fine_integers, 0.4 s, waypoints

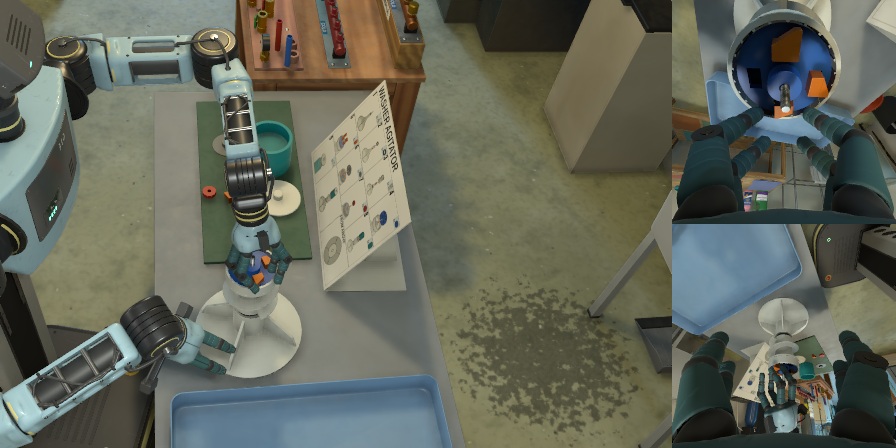R 409 -235 340, 11 41 -91, -97 26 0, 112, tips 19 -66 131, 19 66 131, -19 66 131, -19 -66 131. L 499 -38 273, 22 -28 -93, 82 57 2, 40, tips 18 27 131, 19 -29 131, -19 -23 131, -19 23 131. Base. Camera 589 -855 1516, 2 62 -79, 99 12 12
40910,-23538,34041,-16842,22010,3735,11170,1858,-6586,13115,1857,6571,13121,-1857,6573,13120,-1857,-6572,13120,49927,-3848,27323,12977,24827,-2156,3994,1841,2699,13109,1857,-2915,13136,-1857,-2282,13131,-1857,2280,13126,0,0,0

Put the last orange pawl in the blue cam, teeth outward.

40877,-23573,34052,-16848,22014,3717,11170,1858,-6583,13116,1857,6568,13122,-1857,6567,13122,-1857,-6567,13122,47425,2371,31223,10795,26914,-1172,3349,1890,2529,13103,1857,-2483,13146,-1857,-2447,13136,-1857,2366,13140,-15,-31,6
